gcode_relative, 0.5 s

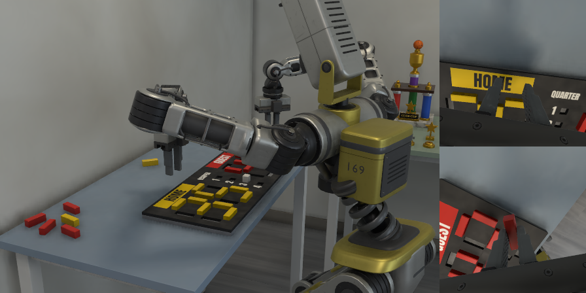R 423 -215 99, 0 0 -100, -47 -88 0, 15. L 424 222 83, 0 -1 -100, 27 -96 1, 33. Base. Camera -615 1091 592, 67 -68 -31, -71 -70 0

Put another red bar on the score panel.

T1 G91 G1 X-32.9 Y17.2 Z-2.9 A-0.1 B0.2 C-14.0 S0.0
T2 G91 G1 X0.7 Y121.7 Z0.1 A0.2 B0.3 C-2.3 S32.9
